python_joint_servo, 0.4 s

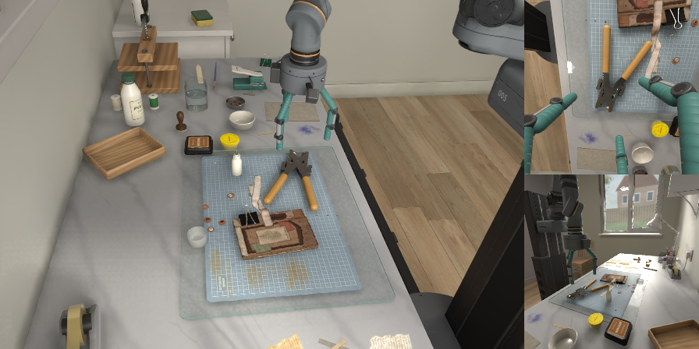R joints 35 -1 55 116 -4 11 10, 457 -273 858, -1 0 -100, 71 70 -1, 128. Torso joints 865. Camera 675 606 1462, -12 -77 -63, -99 12 4
arm.servo_j([0.607, -0.011, 0.962, 2.021, -0.070, 0.194, 0.168])
arm.gripper.move(0.128)
torso.move(0.865)

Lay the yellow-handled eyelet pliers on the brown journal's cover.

arm.servo_j([0.566, 0.025, 1.137, 1.946, -0.027, 0.066, 0.337])
